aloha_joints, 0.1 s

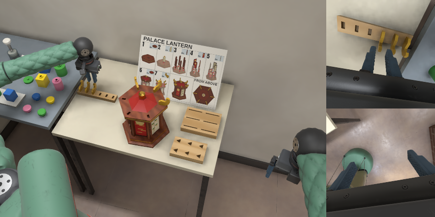R joints 15 113 6 118 120 -97 28, 510 -536 340, 0 0 -100, 0 -100 0, 110. L joints 92 67 -86 106 92 -95 -127, 732 441 102, 0 0 -100, -24 97 0, 22. Torso joints 465. Base. Camera -48 -439 1236, 54 33 -78, 50 -87 -2
[1.601, 1.167, -1.496, 1.845, 1.608, -1.660, -2.220, 0.20, 0.253, 1.965, 0.106, 2.058, 2.086, -1.696, 0.492, 1.00, 0.465, 0.000, 0.000, 0.000]

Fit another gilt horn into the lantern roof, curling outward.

[1.584, 1.170, -1.498, 1.847, 1.598, -1.645, -2.245, 0.20, 0.254, 1.965, 0.105, 2.059, 2.085, -1.697, 0.492, 1.00, 0.466, 0.000, 0.000, 0.001]
